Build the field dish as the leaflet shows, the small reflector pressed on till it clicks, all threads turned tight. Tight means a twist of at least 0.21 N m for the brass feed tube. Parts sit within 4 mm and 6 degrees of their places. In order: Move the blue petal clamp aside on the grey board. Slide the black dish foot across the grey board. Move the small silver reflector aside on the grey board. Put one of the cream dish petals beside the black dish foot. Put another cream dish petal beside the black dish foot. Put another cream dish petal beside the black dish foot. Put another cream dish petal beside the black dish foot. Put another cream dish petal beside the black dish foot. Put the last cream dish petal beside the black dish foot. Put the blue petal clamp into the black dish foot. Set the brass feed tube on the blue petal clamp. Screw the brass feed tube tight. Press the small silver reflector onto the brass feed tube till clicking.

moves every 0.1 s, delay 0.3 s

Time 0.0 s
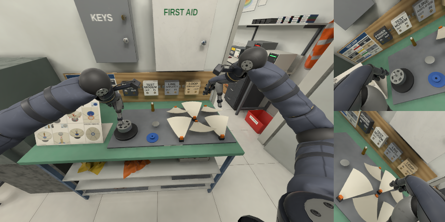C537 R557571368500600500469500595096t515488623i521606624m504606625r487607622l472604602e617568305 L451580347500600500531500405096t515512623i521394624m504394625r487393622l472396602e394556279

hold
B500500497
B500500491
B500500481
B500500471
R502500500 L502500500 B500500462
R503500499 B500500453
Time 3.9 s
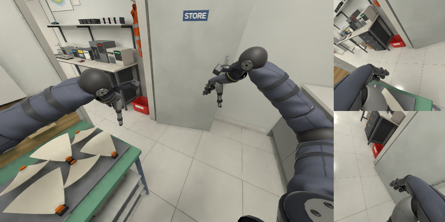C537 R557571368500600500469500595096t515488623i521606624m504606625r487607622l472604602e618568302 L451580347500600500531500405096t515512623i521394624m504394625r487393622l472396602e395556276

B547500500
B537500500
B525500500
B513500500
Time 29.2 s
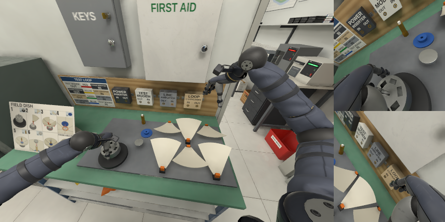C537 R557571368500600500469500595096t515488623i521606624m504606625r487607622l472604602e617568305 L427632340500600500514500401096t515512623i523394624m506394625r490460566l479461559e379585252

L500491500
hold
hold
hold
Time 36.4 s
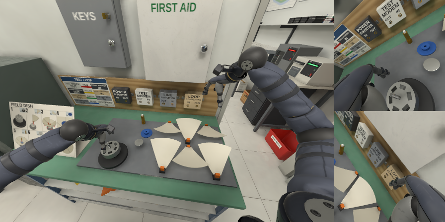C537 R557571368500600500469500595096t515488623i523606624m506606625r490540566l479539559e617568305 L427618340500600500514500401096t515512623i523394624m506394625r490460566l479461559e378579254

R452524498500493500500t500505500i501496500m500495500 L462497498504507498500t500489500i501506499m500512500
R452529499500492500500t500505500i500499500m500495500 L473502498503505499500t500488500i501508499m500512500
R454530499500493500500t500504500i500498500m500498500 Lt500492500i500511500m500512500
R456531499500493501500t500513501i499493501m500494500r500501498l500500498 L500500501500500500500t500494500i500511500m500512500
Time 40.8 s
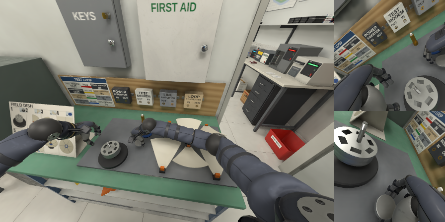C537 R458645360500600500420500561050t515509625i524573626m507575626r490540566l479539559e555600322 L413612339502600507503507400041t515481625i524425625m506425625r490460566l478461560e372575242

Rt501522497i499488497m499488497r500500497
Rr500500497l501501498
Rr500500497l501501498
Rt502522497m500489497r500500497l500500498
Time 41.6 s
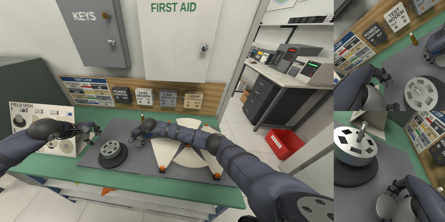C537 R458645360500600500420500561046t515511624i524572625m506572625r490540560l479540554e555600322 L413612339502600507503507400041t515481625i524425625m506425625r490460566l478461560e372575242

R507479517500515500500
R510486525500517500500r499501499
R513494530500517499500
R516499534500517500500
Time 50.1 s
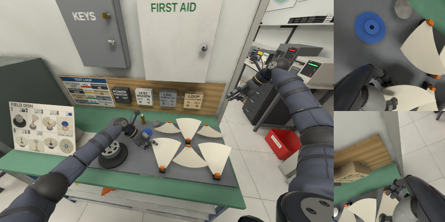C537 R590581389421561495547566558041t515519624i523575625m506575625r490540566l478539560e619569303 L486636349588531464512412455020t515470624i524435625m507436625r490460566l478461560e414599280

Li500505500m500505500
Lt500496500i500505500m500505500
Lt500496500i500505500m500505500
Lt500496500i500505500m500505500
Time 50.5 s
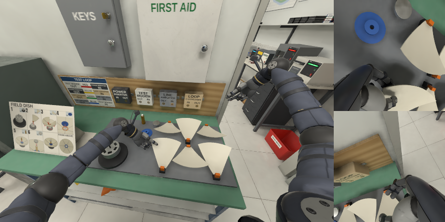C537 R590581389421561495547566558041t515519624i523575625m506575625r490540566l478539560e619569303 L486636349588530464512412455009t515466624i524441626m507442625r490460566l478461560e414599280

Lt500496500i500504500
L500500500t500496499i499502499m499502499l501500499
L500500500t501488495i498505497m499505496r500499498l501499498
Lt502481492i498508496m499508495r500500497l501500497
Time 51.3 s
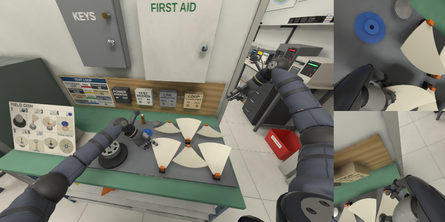C537 R590581389421561495547566558041t515519624i523575625m506575625r490540566l478539560e619569303 L486636349588530464512412455000t515460624i524448625m506448625r490460563l479461558e414599280

L498494502496500496500r500500497l501499498
L498491502496499496500
L498487502497499497500r500499498l500500498
L499483501498500498500
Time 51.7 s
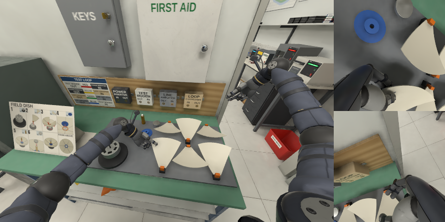C537 R590581389421561495547566558041t515519624i523575625m506575625r490540566l478539560e619569303 L486636349589527463510410458000t515460624i523448625m505447625r490460560l479460555e415599280

L500475500r500499498l500499498
L500472499e497493503
L500481499
L500493500r499499499l500499499
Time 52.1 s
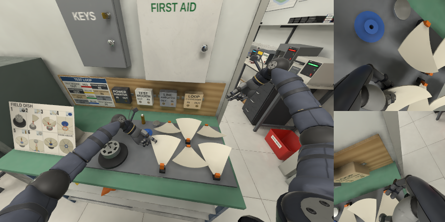C537 R590581389421561495547566558041t515519624i523575625m506575625r490540566l478539560e619569303 L486629349590522463507408462000t515460624i523448625m505448625r490459558l479460552e415597281

hold
hold
L488487496500495499500
L476475493500490499500
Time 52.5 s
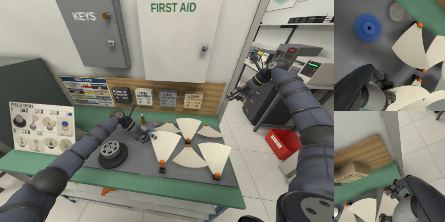C537 R590581389421561495547566558041t515519624i523575625m506575625r490540566l478539560e619569303 L486623349590522463507408462000t515460624i523448625m505448625r490458556l478458551e414595282

L461479489501486500500
L452490486501484500500
L448495486501482499500
L450493487501482499500
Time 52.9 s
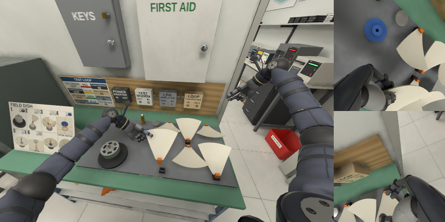C537 R590581389421560495547566558041t515519624i523575625m506575625r490540566l478539560e618569303 L479616348593522472510408462000t515460624i523448625m505448625r490458556l478458551e407595278

L453490488501482500500
L455486489501482500500
L456483490501482500500
L457482491501482500500
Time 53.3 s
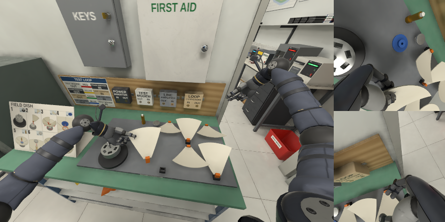C537 R591581389421561495547566558041t515519624i523575625m506575625r490540566l478539560e619569303 L458613343597522499520409464000t515460624i523448625m505448625r490458556l478458551e390595262

L458481491501482500500
L460480491501483500500
L461480492501483500500
L462481493501482500500
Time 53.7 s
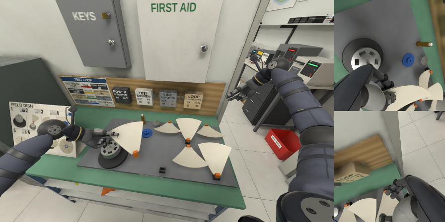C537 R590581389421561495547566558041t515519624i523575625m506575625r490540566l478539560e619569303 L439606340594523526530410470000t515460624i523448625m505448625r490458556l478458551e379591246

L462482493501482500500
L463482493501482501500
L464483493501482501500
L464485493501482501500
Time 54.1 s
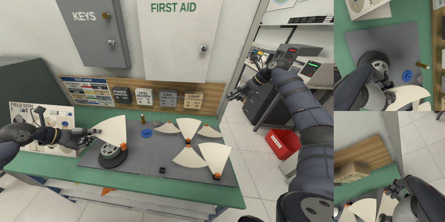C537 R590581389421561495547566558041t515519624i523575625m506575625r490540566l478539560e619569303 L421598337583523550538410478000t515460624i523448625m505448625r490458556l478458551e372585233

L464490493501482501500
L464496494501482501500
L466510494501482501500
L470523495501484501500
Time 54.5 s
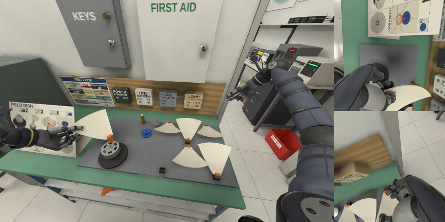C537 R590581389421561495547566558041t515519624i523575625m506575625r490540566l478539560e619569303 L404591335566523571544411488000t515460624i523448625m505448625r490458556l478458551e369578222

L480533496500489500500
L490535498500494500500
L496531499
L499524500500499500500
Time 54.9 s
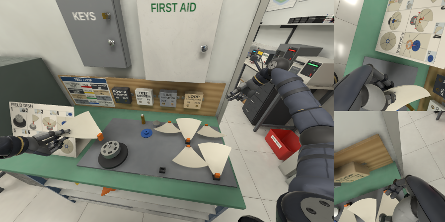C537 R590581389421561495547566558041t515519624i523575625m506575625r490540566l478539560e619569303 L390597333547523585547412498000t515460624i523448625m505448625r490458556l478458551e368575214

L500513500
L500504499
hold
hold
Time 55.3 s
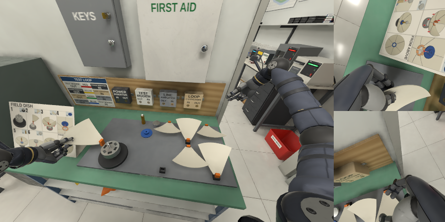C537 R590581389421561495547566558041t515519624i523575625m506575625r490540566l478539560e619569303 L388609333544523587547412500000t515460624i523448625m505448625r490458556l478458551e368577212

hold
hold
L501500502502499501500
L501502503
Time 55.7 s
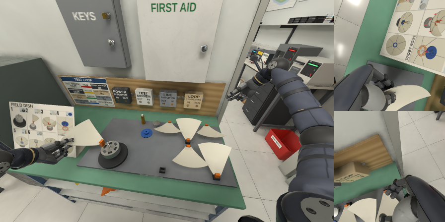C537 R590581389421561495547566558041t515519624i523575625m506575625r490540566l478539560e619569303 L388610333543523587547412500000t515460624i523448625m505448625r490458556l478458551e368577212

L501504501
L500505500501500500500
hold
hold
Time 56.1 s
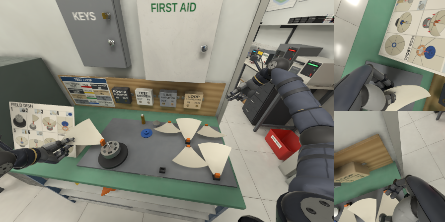C537 R590581389421561495547566558041t515519624i523575625m506575625r490540566l478539560e619569303 L388610333542522588548412499000t515460624i523448625m505448625r490458556l478458551e368578212

L500500500t501481492r500499500
hold
L500501500
L500503499
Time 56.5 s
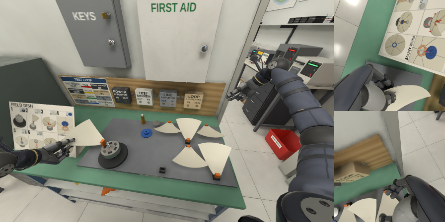C537 R590581389421561495547566558041t515519624i523575625m506575625r490540566l478539560e619569303 L388611333542522588548413498000t515460624i523448625m505448625r490458556l478458551e369578212

L500506499500501500500
L500506499
L500505499
L499504500
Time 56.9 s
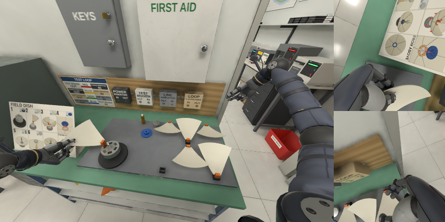C537 R590581389421561495547566558041t515519624i523575625m506575625r490540566l478539560e619569303 L388612333543522588548413498000t515460624i523448625m505448625r490457556l478458551e369579212

L499504500
L499504500
L499505499
L499506499500500499500
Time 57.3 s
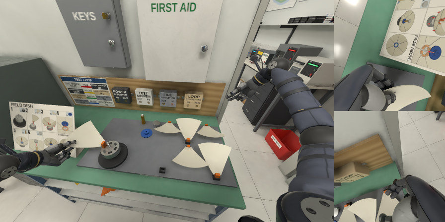C537 R590581389421561495547566558041t515519624i523575625m506575625r490540566l478539560e619569303 L388615333543522587548413498000t515460624i523448625m505448625r490457556l478458551e369579212

L500506500
L501507500501500499500
L501509499501500498500
L501510499
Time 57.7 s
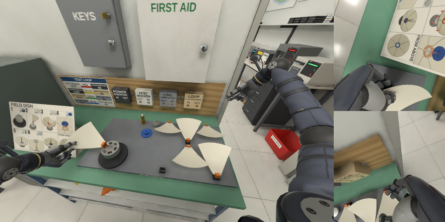C537 R590581389421561495547566558041t515519624i523575625m506575625r490540566l478539560e619569303 L388617333543522587548412498000t515460624i523448625m505448625r490457556l478458551e369580212

L501509500500500499500
L501506500500500499500
hold
hold
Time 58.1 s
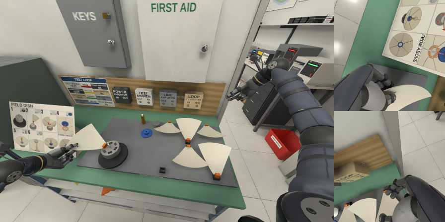C537 R590581389421561495547566558041t515519624i523575625m506575625r490540566l478539560e619569303 L388620333544520588546411497000t515460624i523448625m505448625r490457556l478458551e369581212

hold
Lt501490496i499505498m500504498
Lt500501500i500501500m500501500
Lt500501500i500498500m500498500
Lt500502500i500497500m500497500
Lt500503500i500496500m500496500
Lt500508500i501491500m500491500r500501502l500501501
Lt500510500i500486500m500488500r500503503l501503503
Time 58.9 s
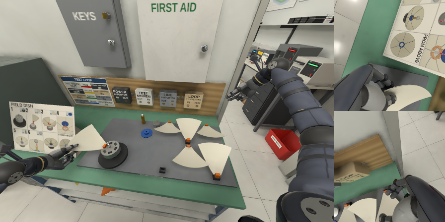C537 R591581389421561495547566558041t515519624i523575625m506575625r490540566l478539560e619569303 L388622333544520588545411497001t515463624i524447625m506447625r490457556l478458551e370581211

Li500488500r500502506l500501504
Li499494500r500501504l500501503
Li499500500m501499500r500500503l500501505
L501501494498499500500i500502500r500500502
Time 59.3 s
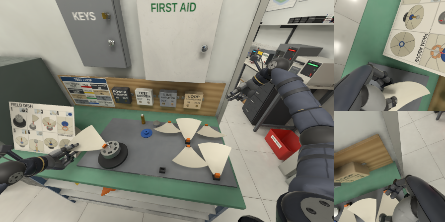C537 R590581389421561495547566558041t515519624i523575625m506575625r490540566l478539560e619569303 L388622333544520588545411497013t515468624i524440625m506440625r490458557l478459551e370582212

L503502482496499501500r500500502l501500504
L505502471493498502500r500500502l501500502
R500499499 L507501464492498502500r500500502
L507491469493499502500r500500502
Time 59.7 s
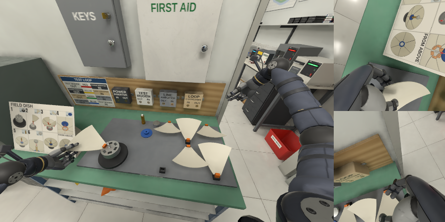C537 R590581389421561495547566558041t515519624i523575625m506575625r490540566l478539560e619569303 L389622332544520588545411498026t515473624i523432625m506433625r490460562l478461558e369581211

L505476481
L503473493499500500500
L501485498
hold
